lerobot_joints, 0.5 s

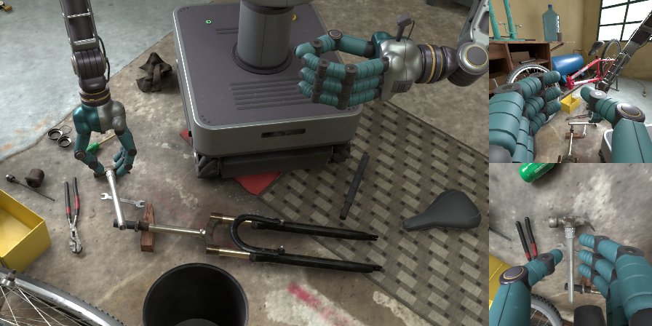R joints 101 109 36 68 49 -18 95, 256 -533 103, 22 2 -97, -11 99 0, 33, tips 0 -32 232, 37 29 234, 0 29 235, -37 29 235. L joints 65 107 57 85 -23 61 -25, 538 -57 687, -14 -99 0, -99 14 0, 42, tips 0 37 232, 37 -34 234, 0 -33 234, -37 -34 234. Torso joints 22. Camera 1372 -421 1402, -62 18 -76, 20 98 7
{"right_j1.pos": 101.2, "right_j2.pos": 109.4, "right_j3.pos": 36.2, "right_j4.pos": 67.6, "right_j5.pos": 48.7, "right_j6.pos": -18.5, "right_j7.pos": 94.8, "right_grip.pos": 16, "right_thumb_x.pos": 0.0, "right_thumb_y.pos": -31.7, "right_thumb_z.pos": 232.2, "right_index_x.pos": 36.8, "right_index_y.pos": 29.3, "right_index_z.pos": 234.4, "right_middle_x.pos": 0.0, "right_middle_y.pos": 29.3, "right_middle_z.pos": 235.0, "right_ring_x.pos": -36.8, "right_ring_y.pos": 29.2, "right_ring_z.pos": 234.6, "left_j1.pos": 65.2, "left_j2.pos": 106.8, "left_j3.pos": 56.6, "left_j4.pos": 85.3, "left_j5.pos": -23.3, "left_j6.pos": 61.3, "left_j7.pos": -25.1, "left_grip.pos": 21, "left_thumb_x.pos": 0.0, "left_thumb_y.pos": 36.5, "left_thumb_z.pos": 232.0, "left_index_x.pos": 36.8, "left_index_y.pos": -33.6, "left_index_z.pos": 234.2, "left_middle_x.pos": 0.0, "left_middle_y.pos": -33.5, "left_middle_z.pos": 234.3, "left_ring_x.pos": -36.8, "left_ring_y.pos": -33.7, "left_ring_z.pos": 234.2, "t1.pos": 22.1}

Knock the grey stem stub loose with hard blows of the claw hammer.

{"right_j1.pos": 91.6, "right_j2.pos": 114.0, "right_j3.pos": 29.2, "right_j4.pos": 52.8, "right_j5.pos": 63.3, "right_j6.pos": -9.8, "right_j7.pos": 89.5, "right_grip.pos": 16, "right_thumb_x.pos": 0.0, "right_thumb_y.pos": -32.1, "right_thumb_z.pos": 232.2, "right_index_x.pos": 36.9, "right_index_y.pos": 29.1, "right_index_z.pos": 234.4, "right_middle_x.pos": 0.0, "right_middle_y.pos": 29.2, "right_middle_z.pos": 235.0, "right_ring_x.pos": -36.9, "right_ring_y.pos": 29.1, "right_ring_z.pos": 234.6, "left_j1.pos": 65.2, "left_j2.pos": 106.8, "left_j3.pos": 56.6, "left_j4.pos": 85.3, "left_j5.pos": -23.2, "left_j6.pos": 61.3, "left_j7.pos": -25.1, "left_grip.pos": 21, "left_thumb_x.pos": 0.0, "left_thumb_y.pos": 36.5, "left_thumb_z.pos": 232.1, "left_index_x.pos": 36.9, "left_index_y.pos": -32.9, "left_index_z.pos": 234.9, "left_middle_x.pos": 0.0, "left_middle_y.pos": -32.8, "left_middle_z.pos": 235.0, "left_ring_x.pos": -36.9, "left_ring_y.pos": -33.7, "left_ring_z.pos": 234.1, "t1.pos": 22.0}
